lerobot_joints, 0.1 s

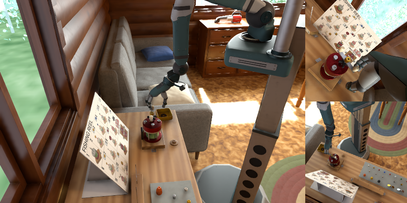R joints -36 62 120 -40 -4, 418 280 182, 4 -3 -100, 77 64 1, 51, tips 15 14 124, 21 82 125, 4 77 125. Torso joints 939. Base. Camera -72 1126 839, 44 -72 -54, -86 -51 -1
{"j1.pos": -36.4, "j2.pos": 62.4, "j3.pos": 120.4, "j4.pos": -40.4, "j5.pos": -4.3, "grip.pos": 53, "thumb_x.pos": 15.0, "thumb_y.pos": 14.3, "thumb_z.pos": 124.2, "index_x.pos": 20.8, "index_y.pos": 82.2, "index_z.pos": 125.4, "middle_x.pos": 3.9, "middle_y.pos": 77.5, "middle_z.pos": 124.6, "t1.pos": 938.9, "forward.pos": 0.0, "left.pos": 0.0, "turn_left.pos": 0.0}

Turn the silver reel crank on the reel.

{"j1.pos": -36.5, "j2.pos": 62.3, "j3.pos": 122.5, "j4.pos": -42.2, "j5.pos": 1.5, "grip.pos": 37, "thumb_x.pos": 15.0, "thumb_y.pos": 14.3, "thumb_z.pos": 124.4, "index_x.pos": 19.9, "index_y.pos": 62.6, "index_z.pos": 122.4, "middle_x.pos": 5.2, "middle_y.pos": 71.8, "middle_z.pos": 123.8, "t1.pos": 939.0, "forward.pos": -0.1, "left.pos": 0.0, "turn_left.pos": 0.0}
